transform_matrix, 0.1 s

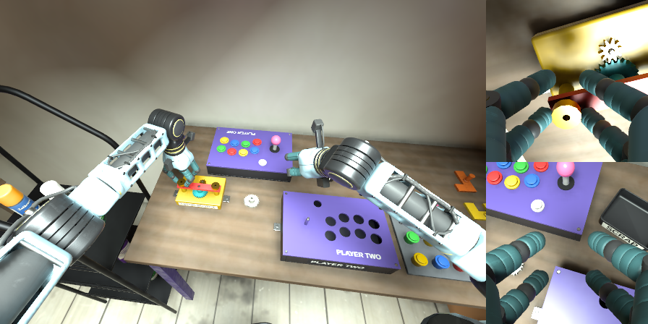R 492 -209 218, 65 4 -75, 6 -100 0, 33, tips 19 -25 131, 19 24 131, -19 24 131, -19 -24 131. L 581 125 82, 0 0 -100, -50 -87 0, 17, tips 18 17 131, 19 -17 131, -19 -20 132, -19 19 132. Base. Head -7 50. Camera 130 -10 681, 63 -8 -77, -12 -99 0
right matrix: 0.754 0.060 0.655 0.492 0.045 -0.998 0.040 -0.209 0.656 -0.001 -0.755 0.218; gripper: 0.033; thumb: 0.019 -0.025 0.131; index: 0.019 0.024 0.131; middle: -0.019 0.024 0.131; ring: -0.019 -0.024 0.131
left matrix: 0.866 -0.500 -0.002 0.581 -0.500 -0.866 0.004 0.125 -0.004 -0.003 -1.000 0.082; gripper: 0.017; thumb: 0.018 0.017 0.131; index: 0.019 -0.017 0.131; middle: -0.019 -0.020 0.132; ring: -0.019 0.019 0.132
base: 0.000 0.000 0.000
head: -0.120 0.879

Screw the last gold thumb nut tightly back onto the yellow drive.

right middle: -0.019 0.024 0.132
left matrix: 0.342 -0.940 0.000 0.572 -0.940 -0.342 0.006 0.117 -0.005 -0.002 -1.000 0.081; gripper: 0.018; thumb: 0.018 0.017 0.130; middle: -0.019 -0.015 0.131; ring: -0.019 0.015 0.130
